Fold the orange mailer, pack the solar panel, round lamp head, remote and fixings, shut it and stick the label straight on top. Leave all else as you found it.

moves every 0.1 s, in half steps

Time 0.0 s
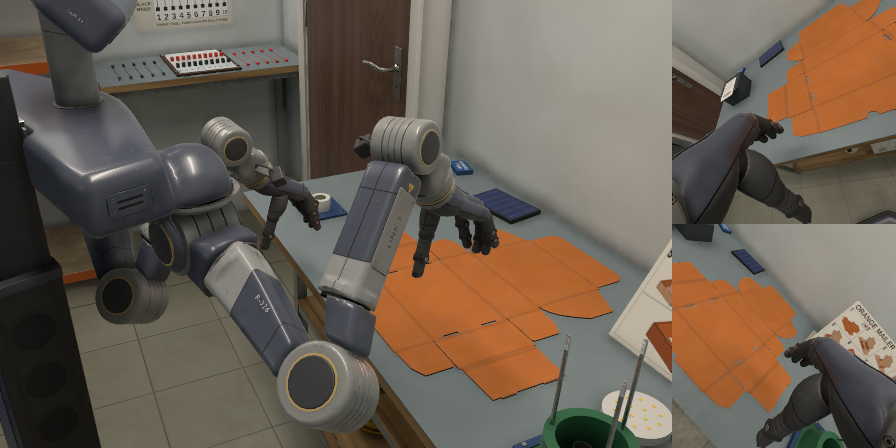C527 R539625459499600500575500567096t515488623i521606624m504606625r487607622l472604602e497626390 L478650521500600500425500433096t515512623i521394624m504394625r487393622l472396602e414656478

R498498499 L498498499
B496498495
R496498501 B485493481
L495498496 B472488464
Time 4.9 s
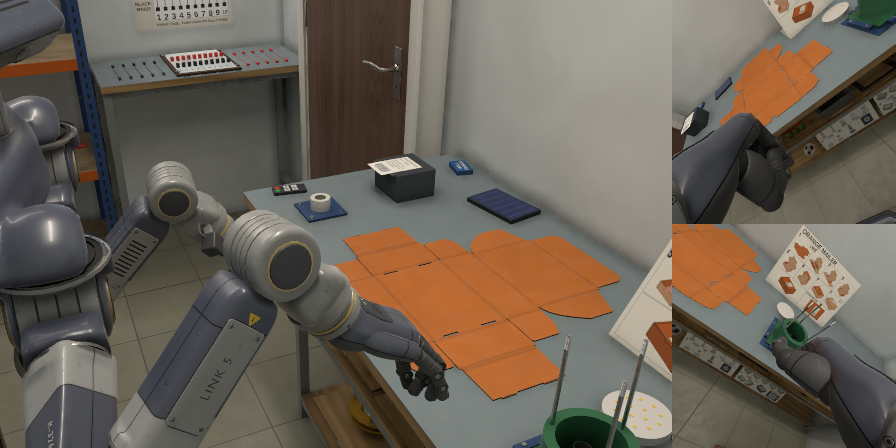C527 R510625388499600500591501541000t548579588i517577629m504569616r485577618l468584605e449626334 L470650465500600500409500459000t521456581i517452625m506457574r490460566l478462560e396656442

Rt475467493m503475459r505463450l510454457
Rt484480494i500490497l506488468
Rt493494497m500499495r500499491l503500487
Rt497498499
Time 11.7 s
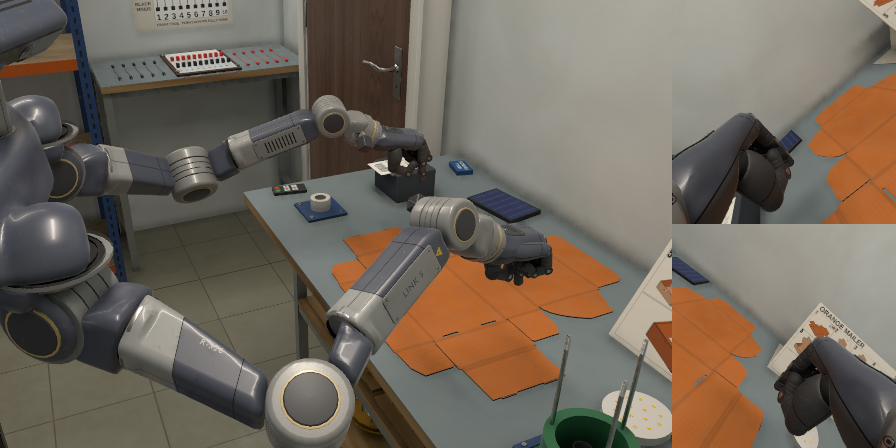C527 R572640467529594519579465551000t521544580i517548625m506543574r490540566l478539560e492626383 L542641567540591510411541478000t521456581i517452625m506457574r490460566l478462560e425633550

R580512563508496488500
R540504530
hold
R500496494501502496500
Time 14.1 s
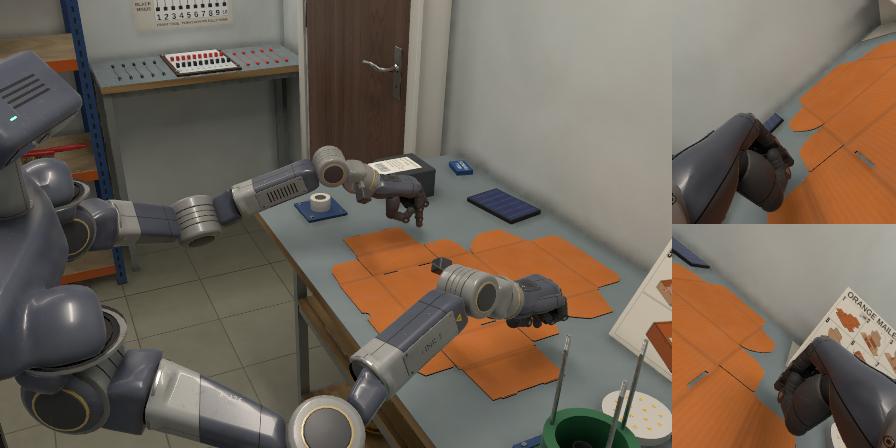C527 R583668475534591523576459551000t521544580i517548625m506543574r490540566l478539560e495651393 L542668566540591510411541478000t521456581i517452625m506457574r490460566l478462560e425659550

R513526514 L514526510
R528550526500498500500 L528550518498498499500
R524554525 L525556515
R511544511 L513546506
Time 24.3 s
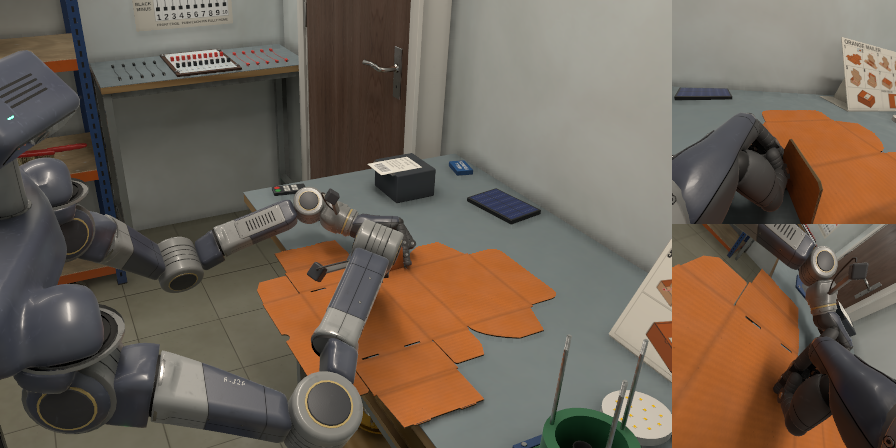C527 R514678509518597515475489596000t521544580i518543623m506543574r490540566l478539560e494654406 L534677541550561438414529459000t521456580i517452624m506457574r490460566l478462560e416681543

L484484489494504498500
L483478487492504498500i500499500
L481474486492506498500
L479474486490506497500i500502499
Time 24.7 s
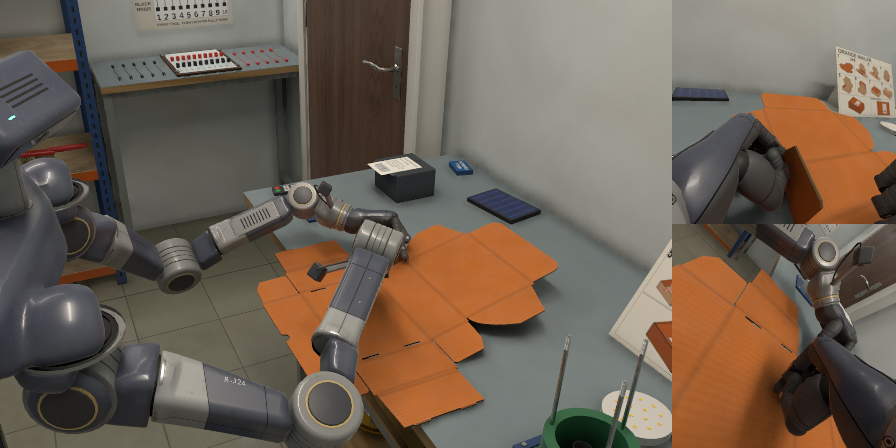C527 R514678510518597515475489596000t521544580i518543623m506543574r490540566l478539560e494654406 L531672539549556433413528460000t521456580i517448626m506457574r490460566l478462560e414682543

L475472485490506497500i500504499
L472474482490506497500
L466474480488508497500i501506498
L460478479488508497500i501506498
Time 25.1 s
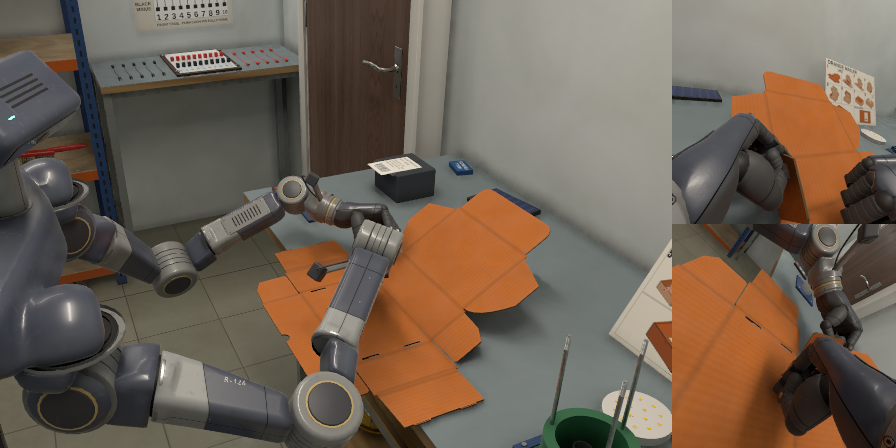C527 R514678509518597515475489596000t521544580i518543623m506543574r490540566l478539560e494654406 L525665536547549427412527462000t521456580i516445626m506457574r490460566l478462560e412683543

L458484478488508497500e477516500
L458488478488510499500i501508498
L458494478488510499500i501510497
L456502480490508499500i502511497
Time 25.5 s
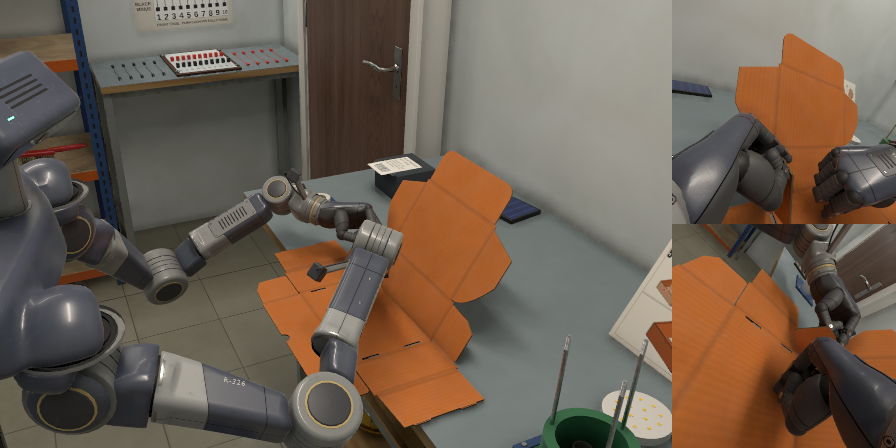C527 R514678509518597515475489596000t521544580i518544623m506543574r490540566l478539560e494654406 L516662531543542420410526465000t521456580i516446626m506457574r490460566l478462560e407687542

L456508480490508499500
Ri501496498 L458514480490508499500i501510497
L460520479492506500500t500500501i501511496
L471518484
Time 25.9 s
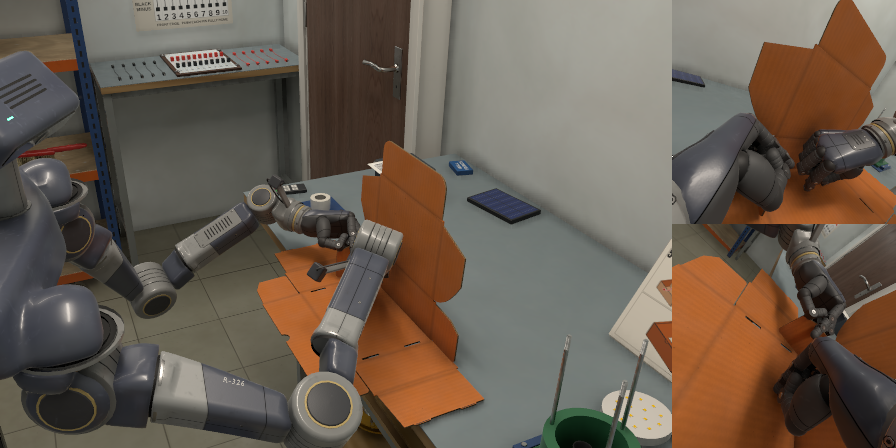C527 R514678509518597515475489596000t521544580i518544623m506543574r490540566l478539560e494654406 L506665527540536416409525468000t521456580i518456623m506457574r490460566l478462560e401693538

L488510492498502501500t500501501
Ri501495498 L514498504501500502500i501505498
L545486518508494502500
Ri501494498 L565482528516492502500t500499500
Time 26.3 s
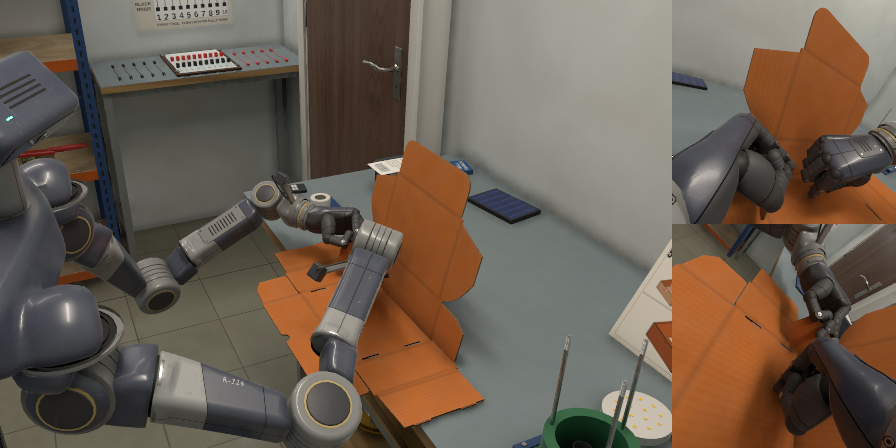C527 R514678509518597515475490596000t521544580i518544623m506543574r490540566l478539560e494654407 L512663530541540418409525466000t522457581i518458622m506457574r490460566l478462560e403691539

L569490529522492504500
Ri500496498 L566494524531494508500i500499500e544442535
Ri500496498 L559490518541498511500i499498501m499500501e545428539
Ri500497498 L524476511547508509500t499498499
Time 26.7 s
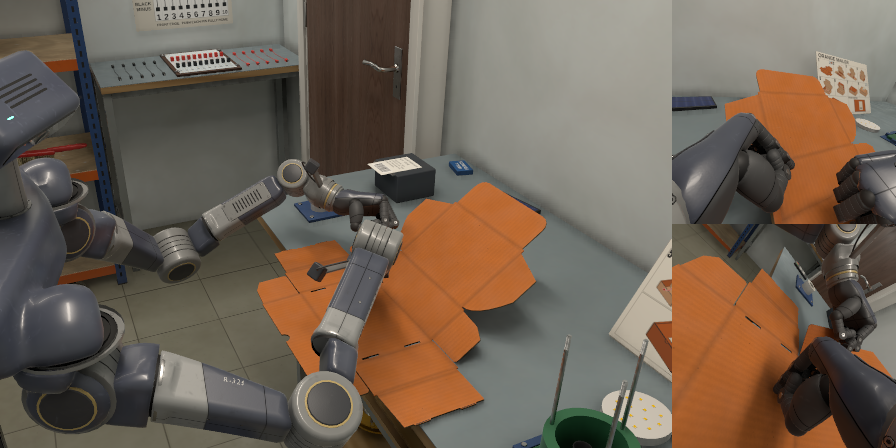C527 R514678509518597515475489596000t521544580i518543623m506543574r490540566l478539560e494654407 L524661536539562432408527472000t521457580i518456623m506457574r490460566l478462560e413678547

Ri500499499 L474466497551520504500t500499500i500498501
L441464488554526500500i500498501
L432464483554530500500i500498501m501500500
L431466481554530500500i499498501
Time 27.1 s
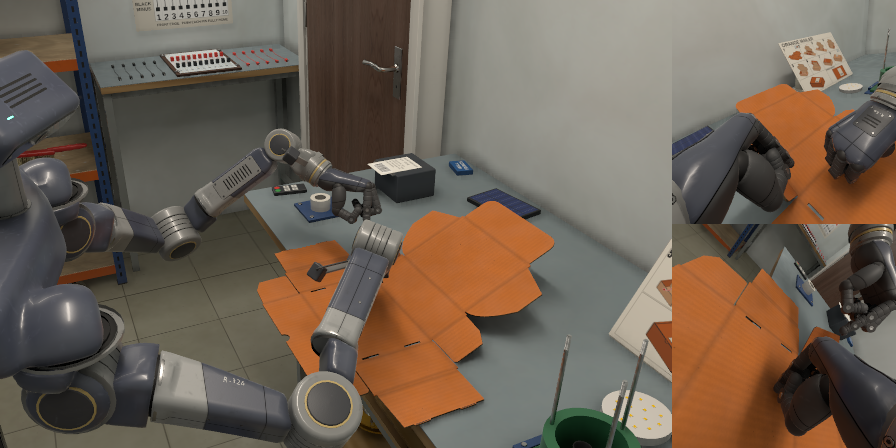C527 R514678509518597515475490596000t521544580i518544623m506543574r490540566l478539560e494654406 L511654535528585456405532503000t521456580i518454624m506457574r490460566l478462560e413669554

L429470478552530498500
L426484474550534493500e472480526
Ri500497499 L422502468547536488500
L414520464543538481500
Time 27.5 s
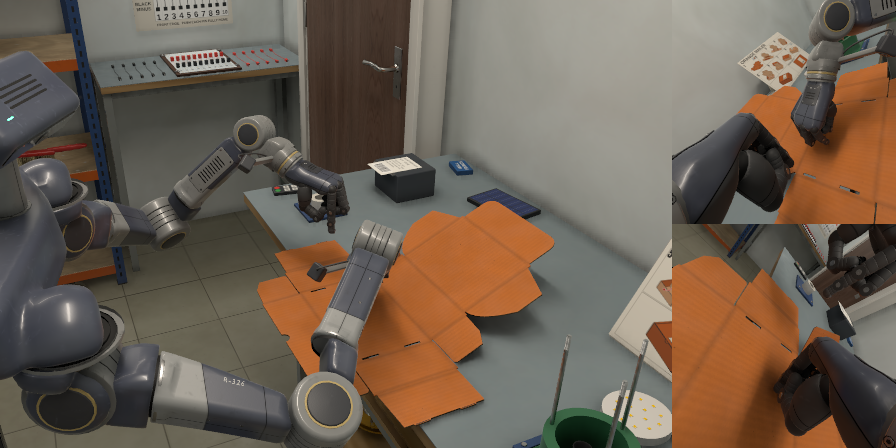C527 R514678509518597515475489596000t521544580i518544623m506543574r490540566l478539560e494654406 L494653530528595484413532539000t521456580i517453624m506457574r490460566l478462560e406666560

Ri501495498 L411532461539540478500
L411536461538542475500
Ri501495497 L414538460537542473500e432562477
Ri501495497 L434530467527532478500e446548477
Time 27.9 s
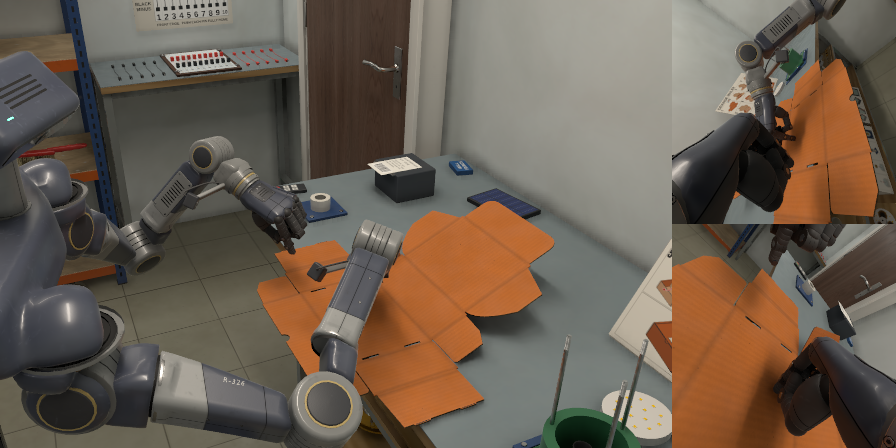C527 R514678510518597515475489596000t521544580i518544622m506543574r490540566l478539560e494654407 L475660523544590500436531570000t521456580i517453624m507457574r490460566l478462560e392678556

L470514481513516491500e477522487
Ri501495498 Le497502497
hold
Ri501494498
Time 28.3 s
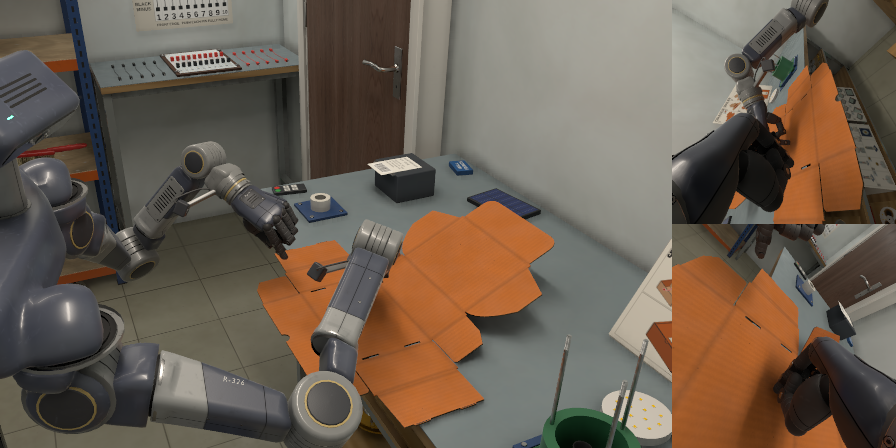C527 R514678510518597515475489596000t521544580i518543623m506543574r490540566l478539560e494654407 L474661522546589501440530574000t521456580i517453624m507457574r490460566l478462560e389681555

Ri501492497 L489512489508508494500
L467532470522522479500
Ri501493496 L453546458532532467500
Ri501494497 L454550454535536464500
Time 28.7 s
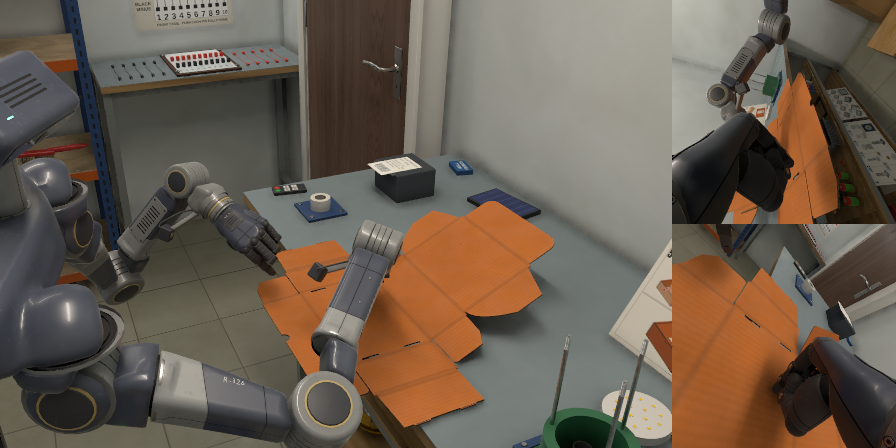C527 R514678509518597515475490596000t521544580i520540622m506543574r490540566l478539560e494654406 L467668516562578507460525588000t521456580i517453624m507457574r490460566l478462560e382691546

Ri500492496 L459550453535536464500
Ri500498499 L462552456535534464500
Ri499500500 L471554461529530469500e467554364
Ri501497498 L484556467522522479500e491540361
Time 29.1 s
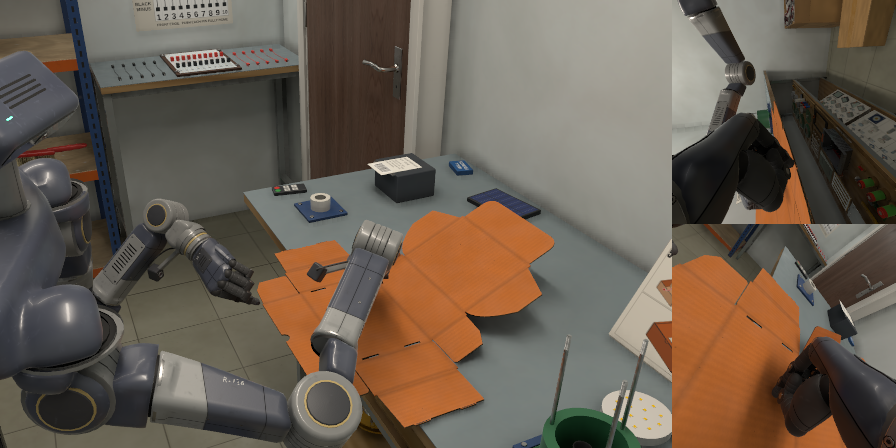C527 R514679509518597515475490596000t521543580i519536619m506543574r490540566l478539560e494654407 L460679507582558506486509599000t521456580i517453624m507457574r490460566l478462560e371706518

Ri499500500 L501550475514514487500
Ri499501500 L519540484
Ri499502501 L530528496502502501500
Ri499502501 L537514502
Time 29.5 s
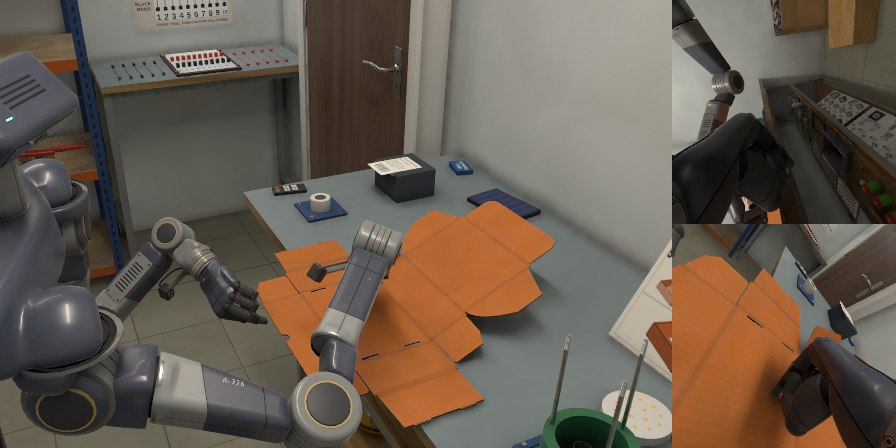C527 R514679509518597515475490596000t521544580i519537620m506543574r490540566l478539560e494654407 L465687504584554505491506599000t521456580i517453624m507457574r490460566l478462560e373709501

Ri498504502 L532488503498498501500
L518460503491492502500
L510444503485482500500
Ri498505502 L514440504478470498500
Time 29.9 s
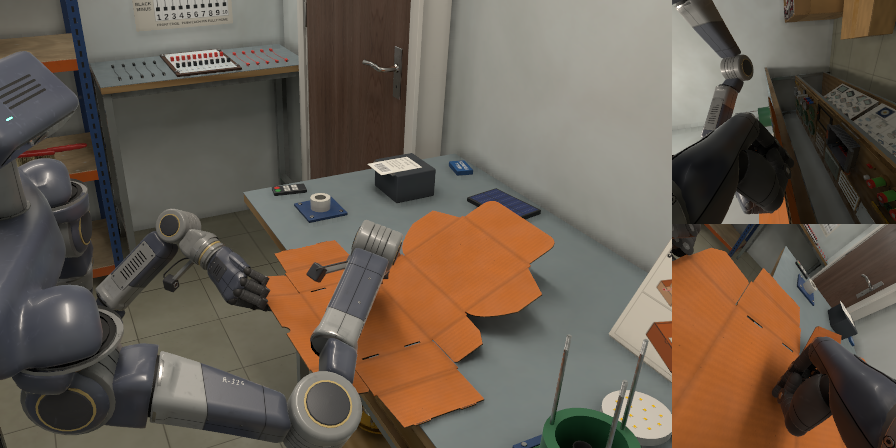C527 R514678509518597515475490596000t521544580i519537620m506543574r490540566l478539560e494654407 L469678505583556508481514597000t521456580i517454624m507457574r490460566l478462560e373706517

Ri498506502 L523442506471466498500
Ri497507503 L532448511469466500500i500498501
L539456517467468506500
L544462520465474515500i499496501
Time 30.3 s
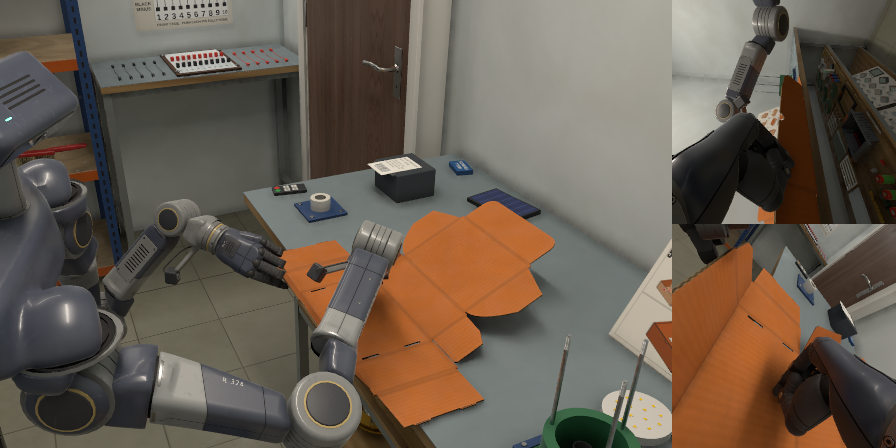C527 R514678509518597515475490596000t521544580i519539620m506543574r490540566l478539560e494654407 L475668508577562514457535584000t521456580i518455624m507457574r490460566l478462560e378704525

L547472523463480521500i499495501
L547480525461484522500i499497501
L548490528458488524500i499497501
L550502528455490521500i499495502e528478526
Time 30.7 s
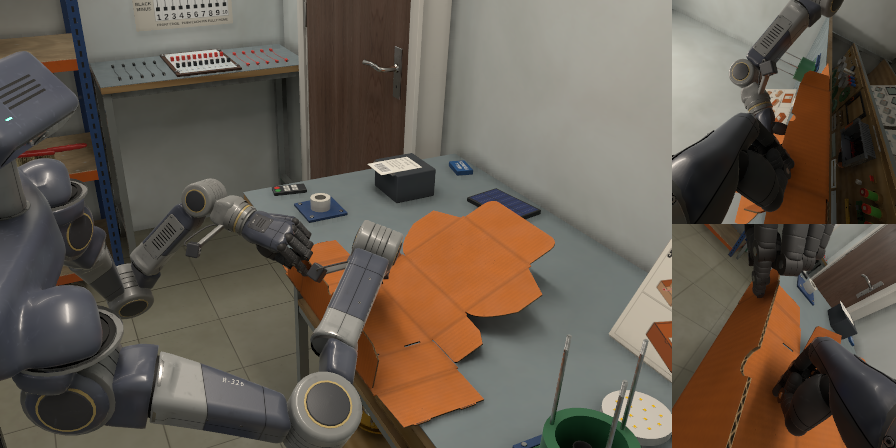C527 R514678509518597515475490596000t521544580i519538620m506543574r490540566l478539560e494654407 L485665513564577500442549565000t521456580i518455623m507457574r490460566l478462560e389695540

L548516528454492516500i499496502
L546528527457494513500
L543540524464496511500
L536550520478498506500i499494502
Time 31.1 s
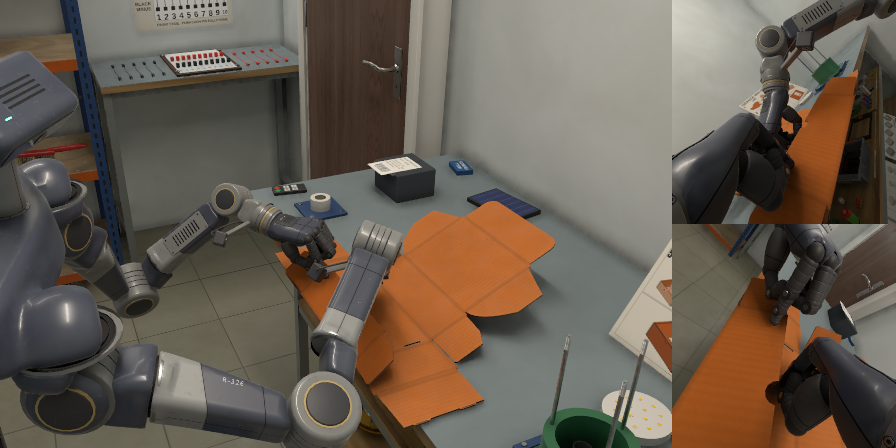C527 R514678509518597514475490596000t521544580i519539620m506543574r490540566l478539560e494654407 L494669517557579478435560546000t521456580i518456623m507457574r490460566l478462560e392694540

L527550516491498504500i499494502
L522542512i499493502
L509526505510498503500i498492503
Ri498503501 L488500491525500499500
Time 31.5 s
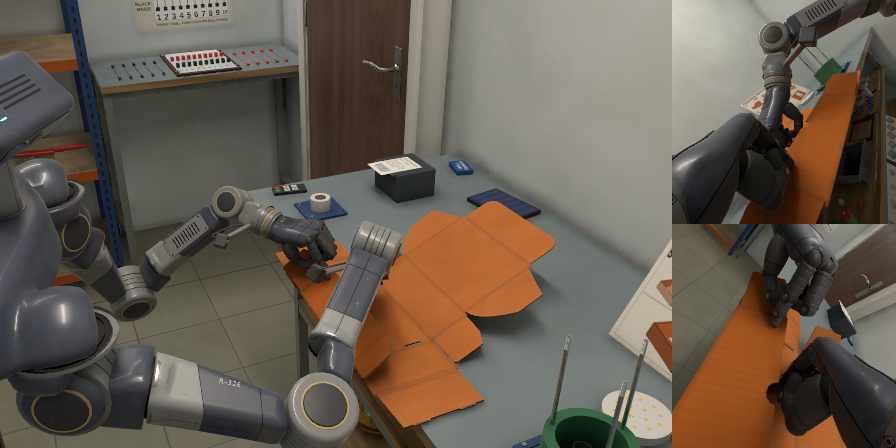C527 R514678508519597515475490596000t521544580i519540621m506543574r490540566l478539560e494654406 L494670517558579480435560547000t521456580i517453624m507457574r490460566l478462560e391695538

L468482479537502494500i498492502
L454476471542506489500
L446482469546508484500i498493502
Ri498506503 L448494469547510480500i499497501e465514484
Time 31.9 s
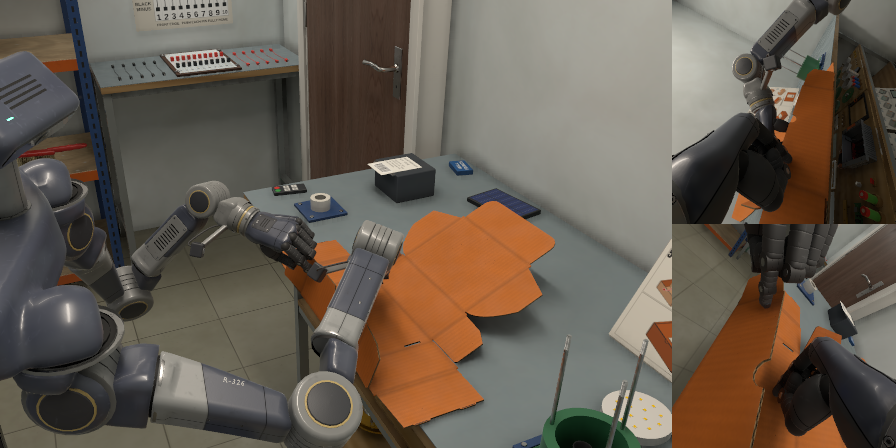C527 R514679509518597515475490596000t521544580i519538620m506543574r490540566l478539560e494654407 L484665513567575503444548567000t521456580i516445627m507457574r490460566l478462560e389696539

Ri498505503 L450508472546512477500e454526464
L451518474544514475500
L462514479533510478500i501506498
L484504489515504490500i501507498
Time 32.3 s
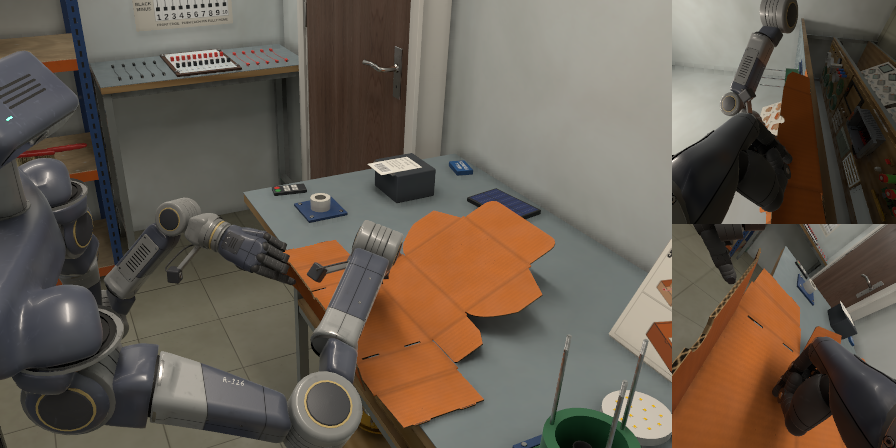C527 R514678509518597515475490596000t521544580i519538620m506543574r490540566l478539560e494654407 L476667508579559516457536583000t521456580i517448626m507457574r490460566l478462560e378703526

Li501506498
Ri498506502 Li501504499
hold
Ri497507503 Li500501500
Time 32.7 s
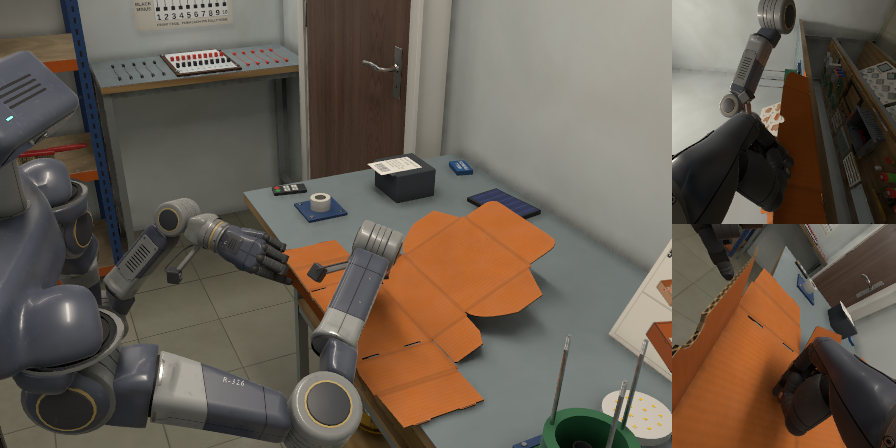C527 R514679509518597515475490596000t521544580i519538620m506543574r490540566l478539560e494654407 L476667508579559516457535583000t521456580i518453624m507457574r490460566l478462560e378703526

L499500498
L498502499i500499500
hold
hold
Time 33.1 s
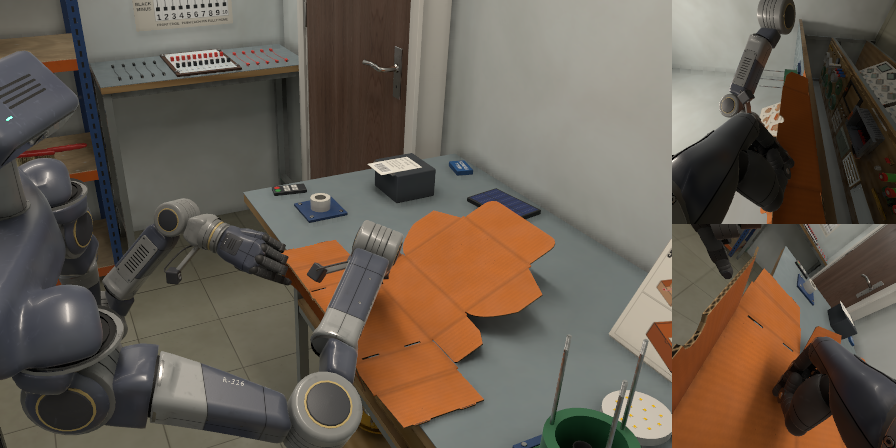C527 R514678509518597515475490596000t521544580i519539620m506543574r490540566l478539560e494654407 L475667508579559516457535583000t521456580i518454624m507457574r490460566l478462560e378703526

hold
L491486512476494510500i499498501
L480472526454488523500
L476468533447486527500
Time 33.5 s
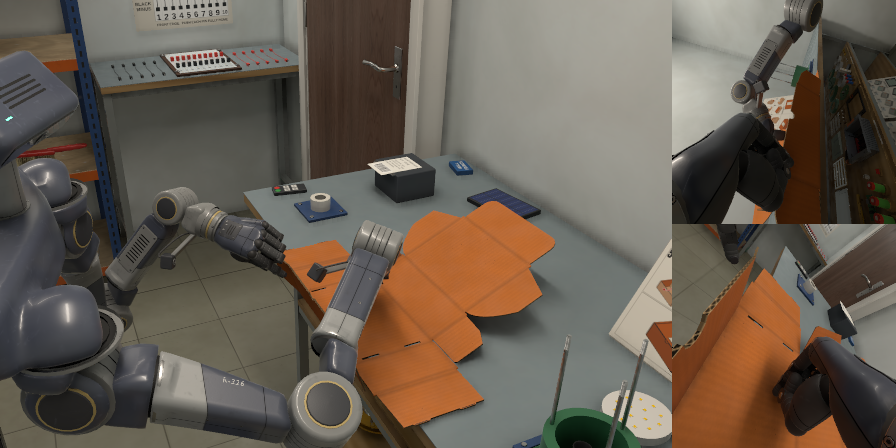C527 R514678509518597515475490596000t521544580i519538620m506543574r490540566l478539560e494654407 L472664512571570506448547571000t521456580i517453624m507457574r490460566l478462560e379701530

L476470533445486526500
Ri497507503 L480470534445486526500
L489472539448486529500
L510480553455484535500e516454564
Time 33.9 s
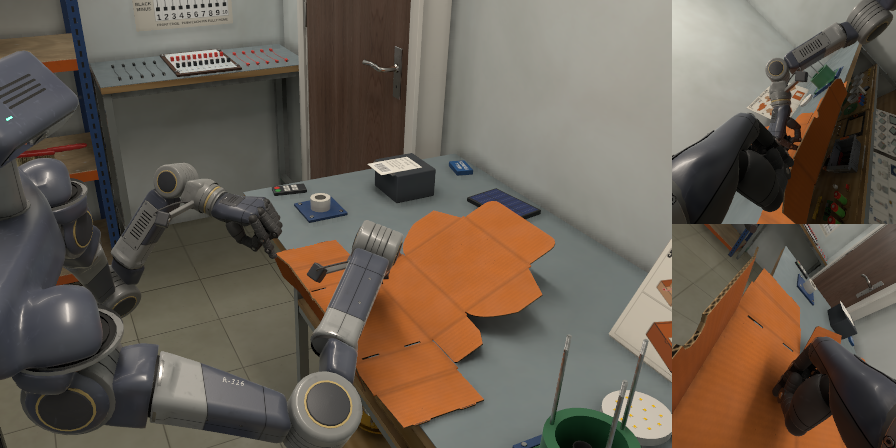C527 R514678509518597515475490596000t521544580i519538620m506543574r490540566l478539560e494654406 L468658520555582482429556543000t521456580i517452625m507457574r490460566l478462560e381696539

Ri497508503 L533486567460484541500e527438576
L555490577465486544500e543424576
L571494582468486547500e554418567
L581506574470486540500e560428546
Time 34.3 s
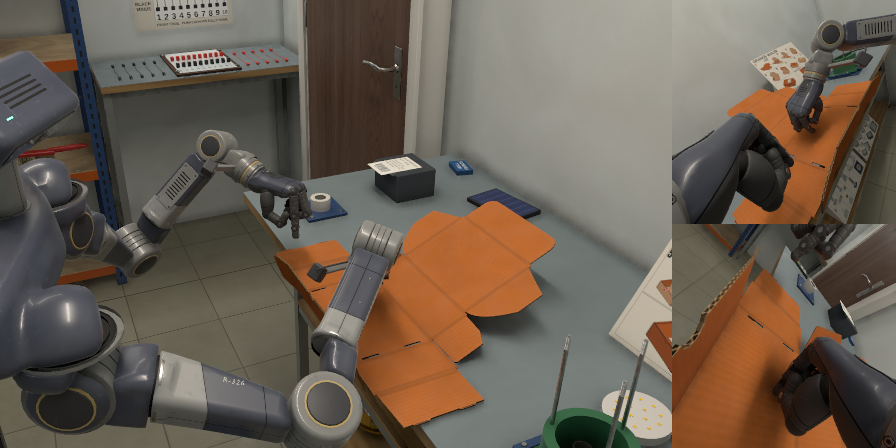C527 R514679509518597514475490596000t521544580i519539620m506543574r490540566l478539560e494654406 L481657536527589463409537521000t521456580i517452625m507457574r490460566l478462560e390680556

Ri497507504 L589518562473486532500
Ri498506503 L597530547477486523500
L602538536479486517500
L602542530480484513500
